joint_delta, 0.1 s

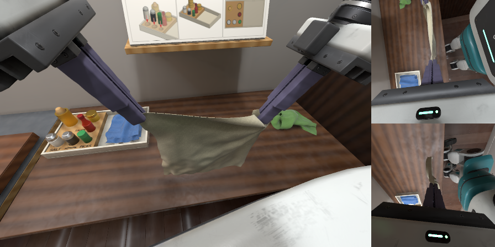R joints 153 80 -116 128 132 -94 167, 282 -250 1097, 3 34 -94, -92 37 11, 2. L joints 102 23 -58 109 -66 99 -5, 321 2 1146, -1 -34 -94, -98 17 -5, 2. Torso joints 337. Base. Head -19 49. Camera 144 -25 1303, 62 -21 -75, -32 -95 0

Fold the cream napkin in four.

R500499500500500499500498 L500500500500500500499498 B500500500 E501500
